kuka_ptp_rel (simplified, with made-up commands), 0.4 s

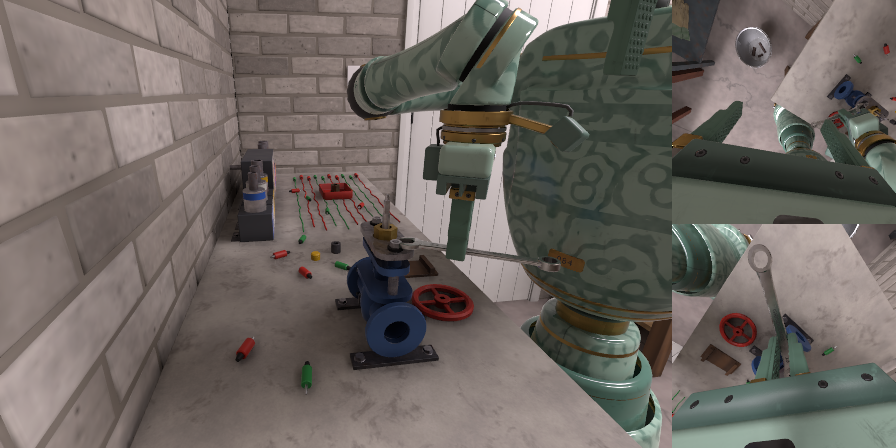R joints 97 7 -81 90 -135 122 94, 465 28 167, 0 0 -100, 80 59 0, 13. L joints 133 39 -99 86 162 -131 95, 513 231 356, 0 0 -100, 0 -100 0, 110. Torso joints 269. Base. Camera 771 288 334, -45 -82 -35, -88 48 0

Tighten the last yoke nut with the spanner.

R: PTP_REL {A1 0.13, A2 0.44, A3 -0.14, A4 -0.69, A5 0.18, A6 -0.26, A7 -0.97}
R: GRIP(0.0)
L: PTP_REL {A1 -0.02, A2 0.05, A3 0.01, A4 0.01, A5 -0.01, A6 0.00, A7 -0.03}
